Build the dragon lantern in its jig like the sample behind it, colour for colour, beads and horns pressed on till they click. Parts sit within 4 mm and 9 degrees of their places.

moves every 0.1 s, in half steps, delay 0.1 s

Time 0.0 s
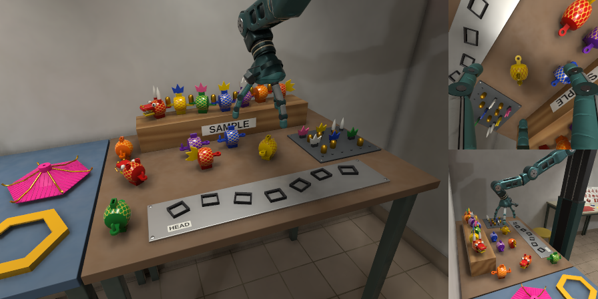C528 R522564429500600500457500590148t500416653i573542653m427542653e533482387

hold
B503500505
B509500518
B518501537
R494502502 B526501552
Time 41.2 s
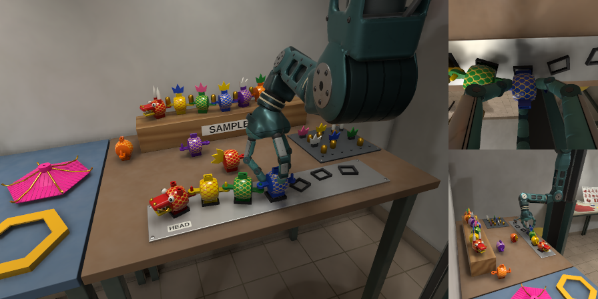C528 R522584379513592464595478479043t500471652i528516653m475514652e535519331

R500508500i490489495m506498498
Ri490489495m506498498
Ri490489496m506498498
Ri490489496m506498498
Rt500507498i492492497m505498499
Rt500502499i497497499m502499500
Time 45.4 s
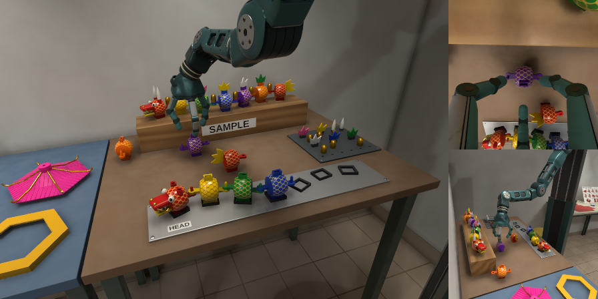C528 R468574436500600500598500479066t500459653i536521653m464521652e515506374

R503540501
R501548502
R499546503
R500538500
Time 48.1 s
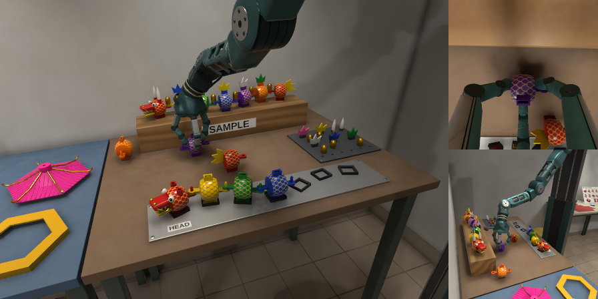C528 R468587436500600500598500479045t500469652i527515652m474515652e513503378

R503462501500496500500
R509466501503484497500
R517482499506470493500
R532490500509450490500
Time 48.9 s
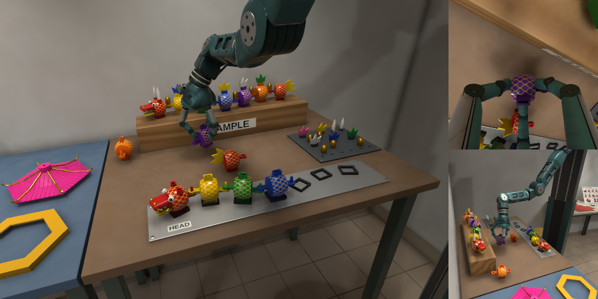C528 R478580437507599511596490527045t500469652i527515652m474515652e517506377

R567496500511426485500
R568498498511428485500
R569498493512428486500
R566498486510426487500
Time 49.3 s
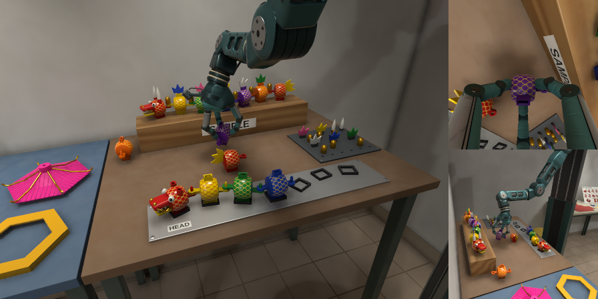C528 R493579438507597524567477571045t500469652i527515652m474515652e521508375

R566502477509426485500
R565504469509428485500
R561506460509428485500
R559508454506426484500i488492496
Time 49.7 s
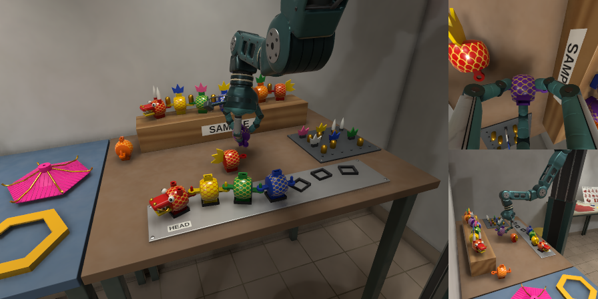C528 R507579433500594534518467593045t500469652i527515652m474515652e527512367

R559506449505426485500
R556502447502426484500i488492496
R556500442498426484500i488492496
R553496439495428483500i488492496
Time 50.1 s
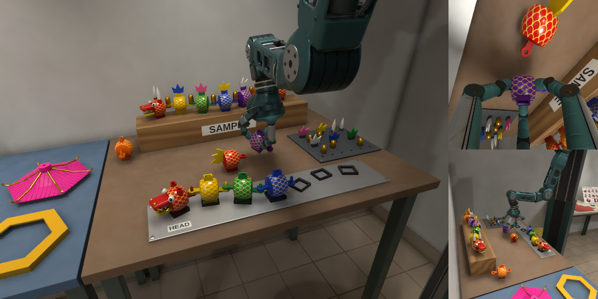C528 R520580423491593535464464586045t500469652i527515653m474515652e531517353

R552492437490428482500i488492495
R549488436488428481500i488492495
R548488437487428479500i489492495
R540490436487428479500i489492496
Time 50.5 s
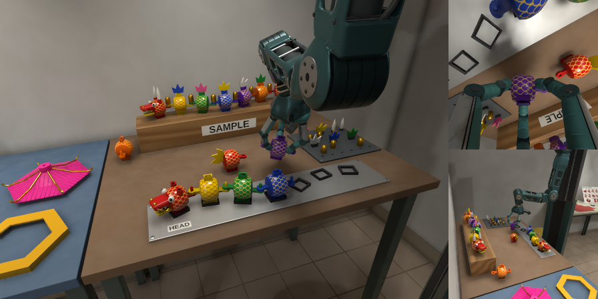C528 R531579409487597523421476556044t500469652i526515653m474515652e534519340

R535492438485428480500i489492496
R525498440483430481500i489491496
R512504445485434480500i489491495
R500510459489448485500i489491495
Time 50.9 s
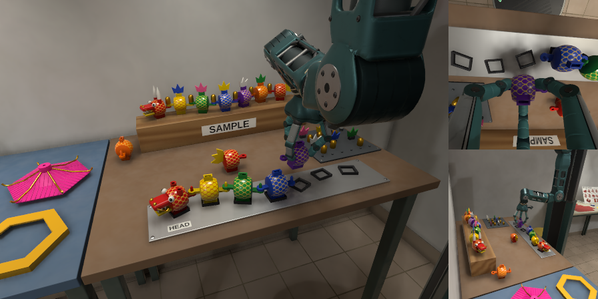C528 R539577395493600507401493509045t500469652i527515653m474515652e536519328

R496510474492466492500i489491495
R495508487497484497500i489491496
Ri489491496m510494496
R500500500500500500500i489491496
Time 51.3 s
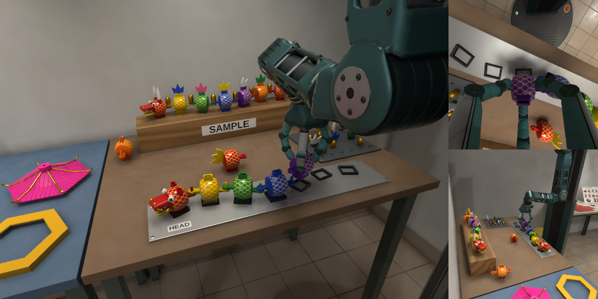C528 R539579388500600500402500481044t500469652i526515652m474515652e538518321

Ri489491495
Ri489491495
Ri489491495
Ri489491496
Ri489491496
Ri489491496
Ri489491495
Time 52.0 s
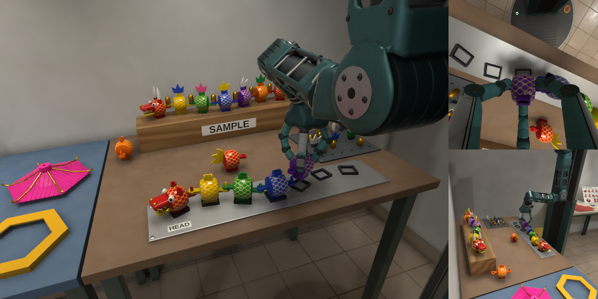C528 R539579388500600500402500481044t500469652i527515653m474515652e538518321

R500502500i489491495
R500512500497500499500i489491495
R500520500i489491496
R500524500i489491496
R499524498i489491496
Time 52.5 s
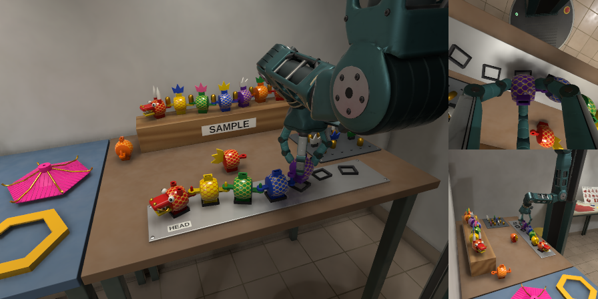C528 R539582388501600499402500481044t500469652i527515653m474515652e538518322

R499520498i489491495
R500518500i489490495
Ri489490495
R500504500i489491496
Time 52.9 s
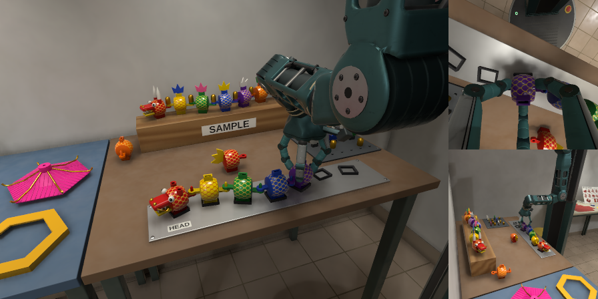C528 R539586388501600499402500481044t500469652i527515652m474515652e538518323

Ri489491496
Ri489491496
Rt500507498i492493497m507496498
Rt500502499i497498499m502499499
Rt500499500i501500500m499500500
Rt500499500
Rt500498500i501501500m498501500
Rt500498500i502501500m498501500
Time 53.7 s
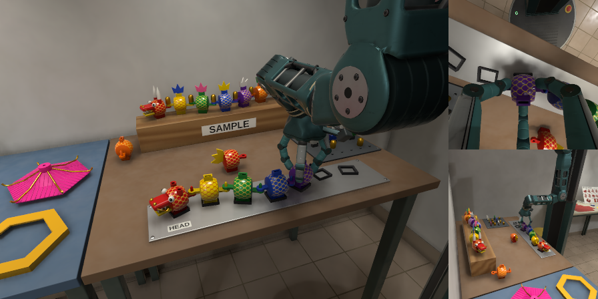C528 R539586388501600499402500481048t500468652i528516653m473516652e538518323

Rt500494500i505503500m495503500
Ri505503500
Rm496502501
hold
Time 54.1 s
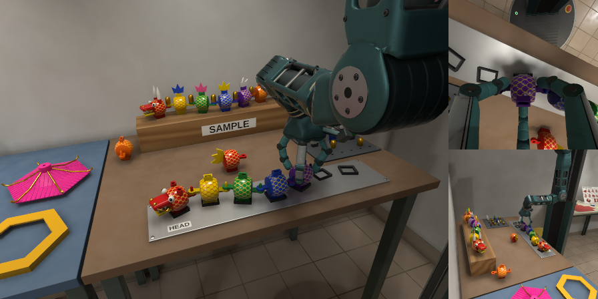C528 R539586388501600499402500481057t500462652i532519653m469518652e538518323

hold
hold
R500478500t500498500i502501500m498501500
R494458502
R477448512499490498500t500498500m498501500
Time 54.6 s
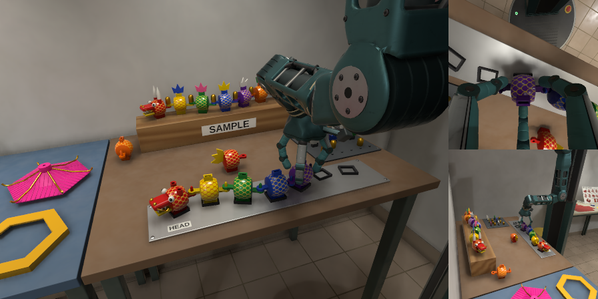C528 R539585388501600499402500481062t500461652i534520653m466519653e538518322

R453446522498476496500
R420448527498466496500
R391456525499460498500
R376470519500458500500
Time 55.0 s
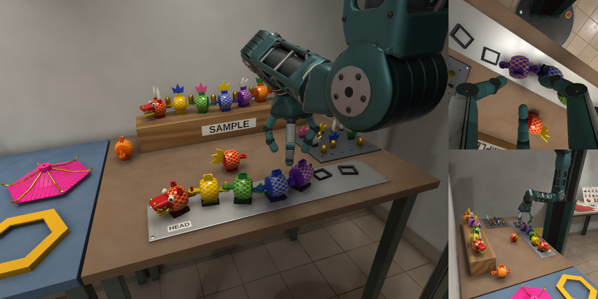C528 R529573392503600499406502467065t500459652i536521653m465520653e538519327

R371482512499458503500
R370490506499460503500
R369496502499462503500
R369500498497464503500
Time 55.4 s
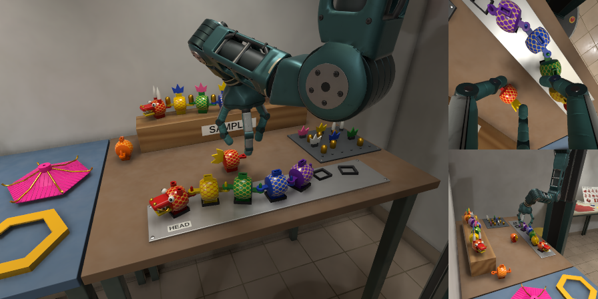C528 R502568395504600500420503440065t500459652i536521653m465520653e532519338

R367502499497464503500
R368502496499464503500
R370502495500464504500
R370502493500464504500
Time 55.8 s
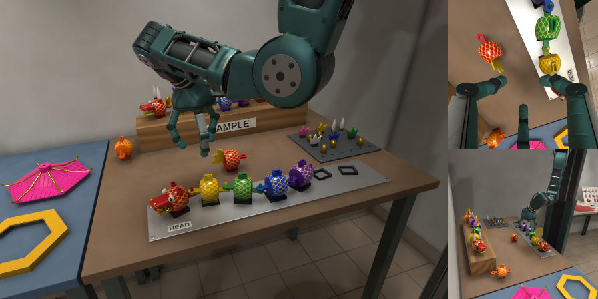C528 R474569395503600500439501421065t500459652i536521653m465520653e517516346

R370502495500462504500
R372502495500462504500
R380504493501464502500
R406502493501468502500
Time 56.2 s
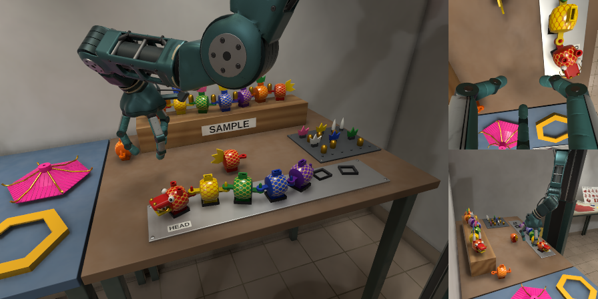C528 R446569393501600500463500407065t500459652i536521653m465520653e499510350

R438500496500476504500
R471500499
R492500501501498502500
hold
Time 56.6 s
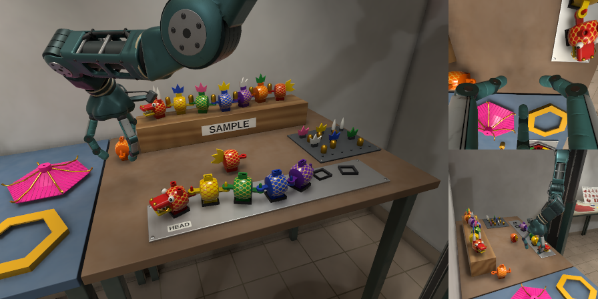C528 R431569392500600500480500402065t500459652i536521653m465520653e489504352

hold
B500500501
B503500509
B509500523
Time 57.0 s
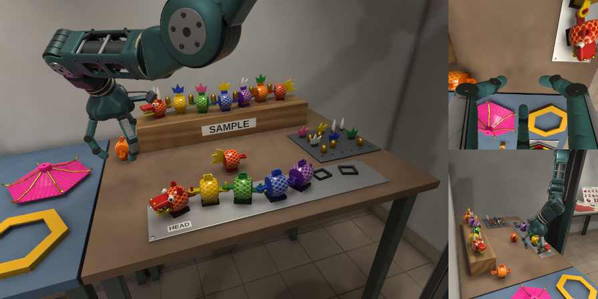C528 R431570392500600500480500402065t500459652i536521653m465520653e489503352

R499500498 B514500539
B519501549
B522501558
R496502500500498500500 B524501561
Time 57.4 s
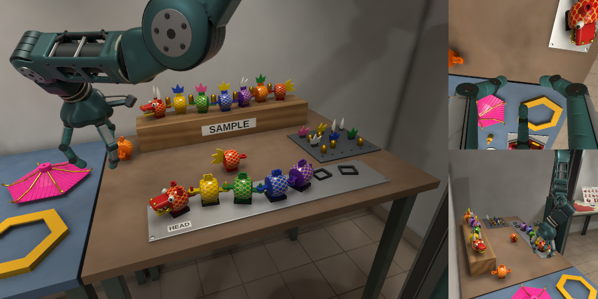C528 R420569381500600500492500400065t500459652i536521653m465520653e482504348

B523501561
B522501559
B518501551
B514500539
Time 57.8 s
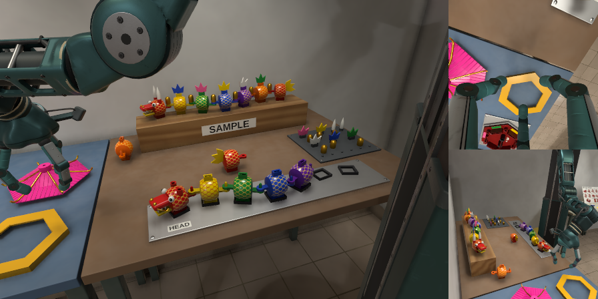C528 R401570361500600500512500401065t500459652i536521653m465520653e469504341

B508500525
R503498501
R505498502 B502500495
B505500481
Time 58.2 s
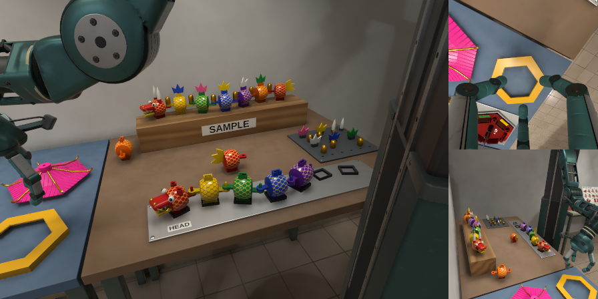C528 R395570352500600500520500402065t500459652i536521653m465520653e465504337

R501500502 B510500465
R496502506499502498500 B513499451
B517499438
B519499429
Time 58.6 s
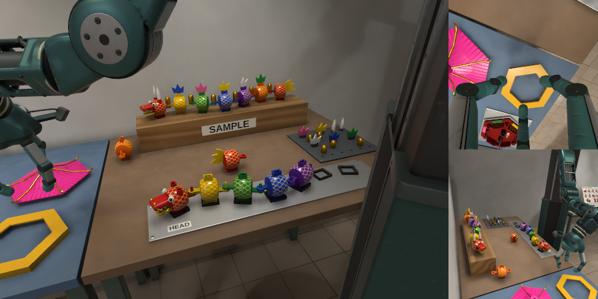C528 R395569366500600500511500401065t500459652i536521653m465520653e462504345

R501500502 B520498423
B521498419
R503498501 B521498421
B520498425
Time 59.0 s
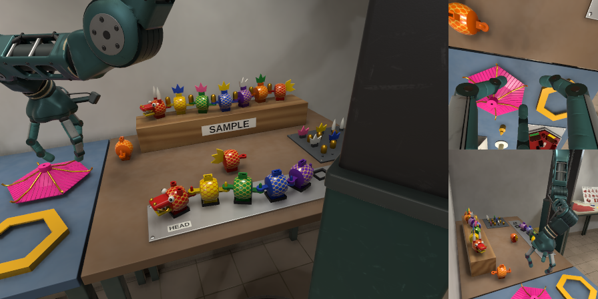C528 R398570398500600500490500401065t500459652i536521653m465520653e459503363

B518498431
B516498441
B513499454
R501498497 B509499468
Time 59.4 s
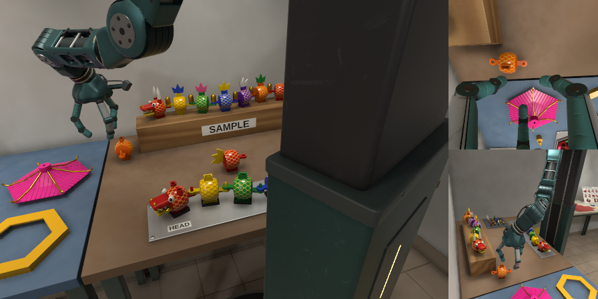C528 R407570428500600500470500405065t500459652i536521653m465520653e460503381

R500498496 B505499483
hold
R498500494
hold
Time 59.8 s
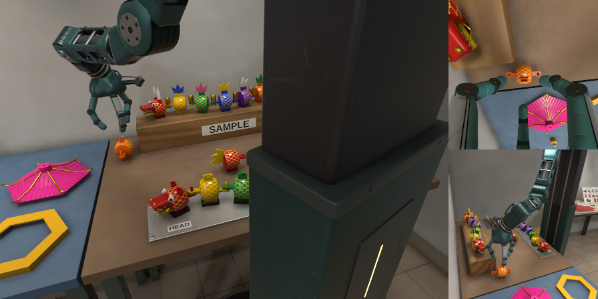C528 R411570436500600500464500407065t500459652i536521653m465520653e461503387

hold
hold
hold
hold
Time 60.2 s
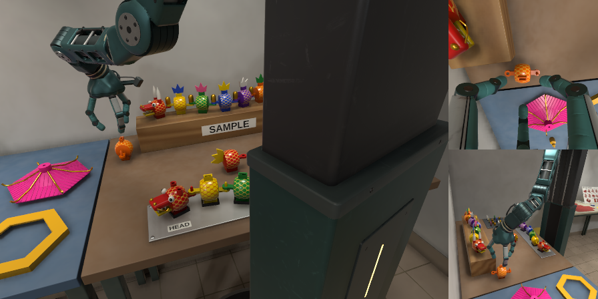C528 R411570435500600500464500407065t500459652i536521653m465520653e461503386

hold
R500510500 B500500500
R501522502
R501524502
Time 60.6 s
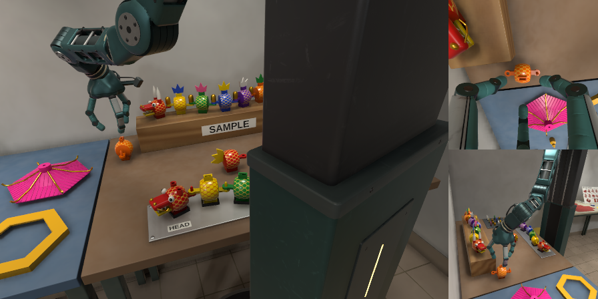C528 R411570435500600500464500407065t500459652i536521653m465520653e461503386

R501520502
R501512502
hold
hold
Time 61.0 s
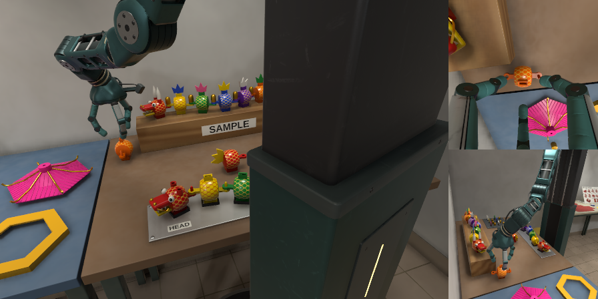C528 R411575436500600500464500407065t500459652i536521653m465520653e460503387

hold
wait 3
R502518499
R504538498500498500500
R503546501
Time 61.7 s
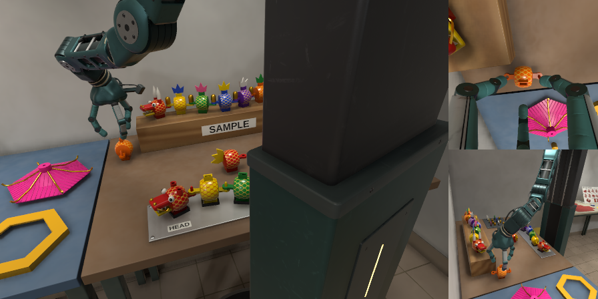C528 R411576436500600500464500407065t500459652i536521653m465520653e460502387

R499546503
R498538501
R499526498
R500512500
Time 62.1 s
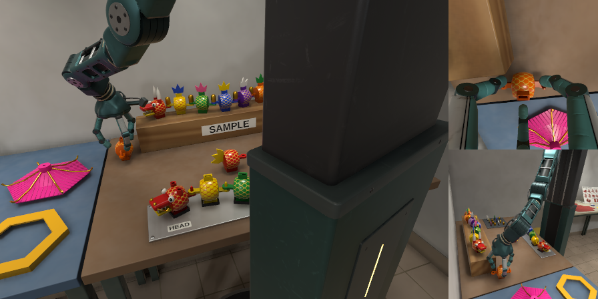C528 R411586436500600500465500406065t500459652i536521653m465520653e456499389

hold
hold
hold
Rt500503500i497498500m503498500
Rt500505500i495497500m505497500
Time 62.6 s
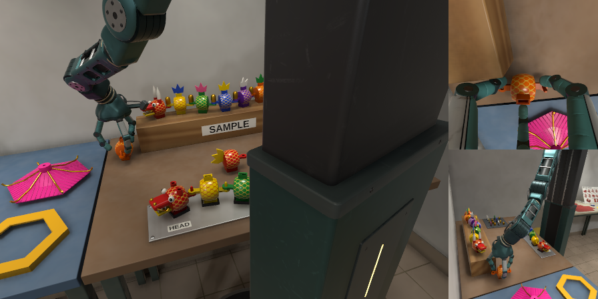C528 R411587436500600500465500406065t500459652i536521653m465520653e455498390

hold
Rt500505500i495497500m505497500
Rt500505500i495497500m505497500
Rt500505500i495497500
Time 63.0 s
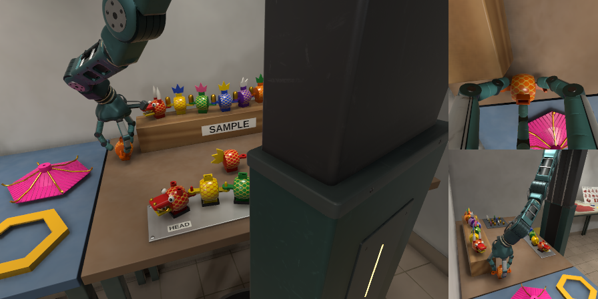C528 R411587436500600500465500406054t500464652i531518653m470518653e455498390

Rt500505500i495497500m505497500
Rt500499500i499500500m505497500
Rt500502499i497498499m502499499
Rt500506498i492496497m506497497
Rt500510497i488493495m509495496
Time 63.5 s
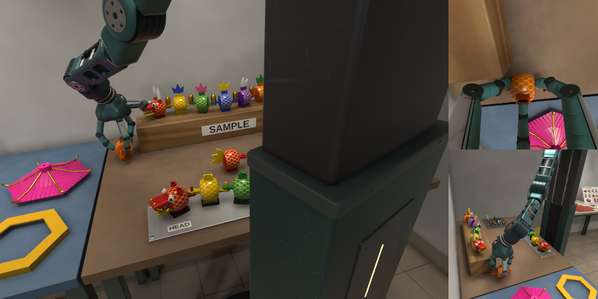C528 R411587436500600500465500406046t500467652i528516653m474515653e455498390

Rt500510497i488493495m511494496
hold
hold
R500482500i489493496
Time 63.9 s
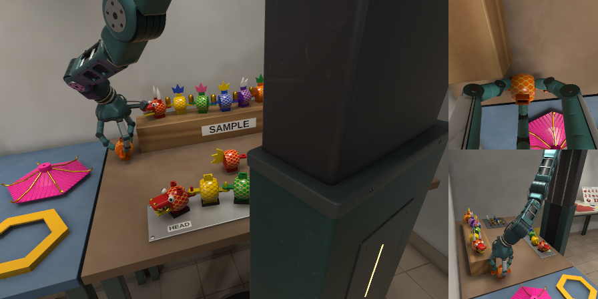C528 R411587436500600500465500406044t500468652i527515652m475515652e455498390

R500464500i489493496
R500448500
R502436499
R502422499
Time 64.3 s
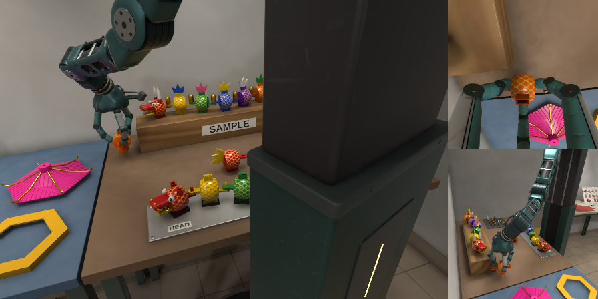C528 R411579436500600500465500406044t500468652i527515652m475515652e459502388

R500418500
R498430501
R500452500
R500476500i489492496m509494496
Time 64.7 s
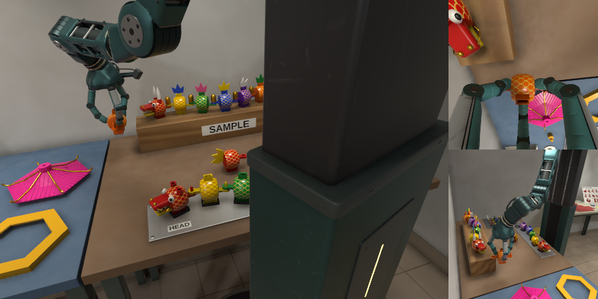C528 R411563436500600500465500406044t500468652i527515652m475515652e462504386

R500492500i489492496
Ri489492496
Ri489492496m509494497
Ri490492496m509494497
Ri490492496m509494497 B496500506
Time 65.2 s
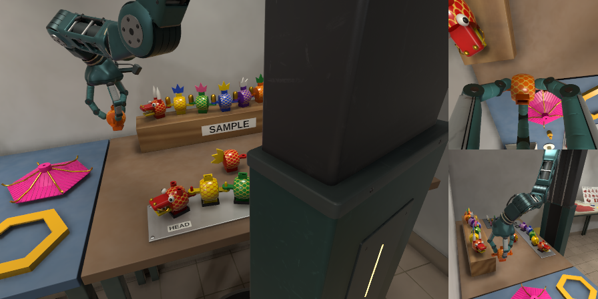C528 R411561436500600500465500406044t500468652i527515652m475515652e462504386

Ri490492496m509494496 B490500517
Ri490492496m509494496 B482499531
R501496493i490492496m509494496 B475499543
Ri490491496m509494497 B468499552
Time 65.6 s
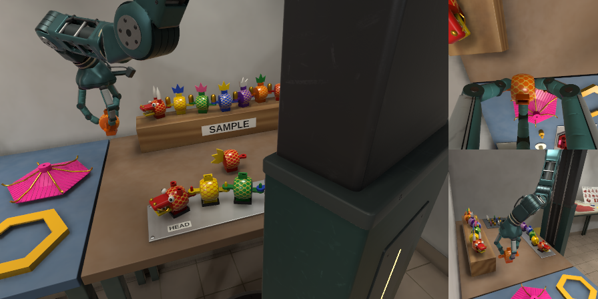C528 R409562425500600499471499404044t500468652i527515652m475514652e463504380

Ri490491496m509494497 B463498560
R501498497i490491496m509494497 B459497569
Ri490491496m509494496 B456497574
R500500500i490491496m509494496 B454497576
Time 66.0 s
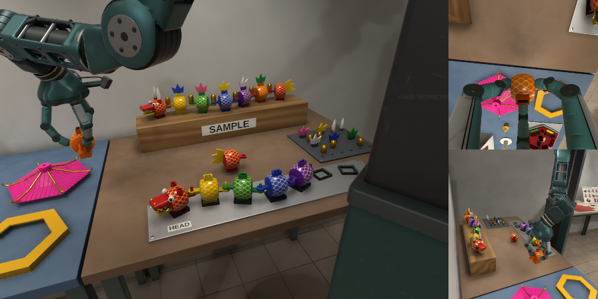C528 R406561390500600500490500401044t500468652i527515652m475515652e467504358

Ri490491496m509494496 B453497577
Ri490491496m509494497 B454497576
Ri490491496m509494497 B456497573
Ri490491496m509494497 B460497568
